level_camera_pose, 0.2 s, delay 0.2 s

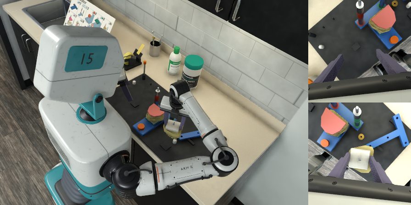R 168 924 743, 5 99 14, 96 -1 -29, 60. L -51 935 954, 30 95 6, 20 0 -98, 104. Base. Camera 1073, 6 73 69, 100 -9 0
R542731436505599514596499471060 L487734489530595506520500402104 B500500500

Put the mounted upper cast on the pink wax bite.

R537728444499599516600501500050
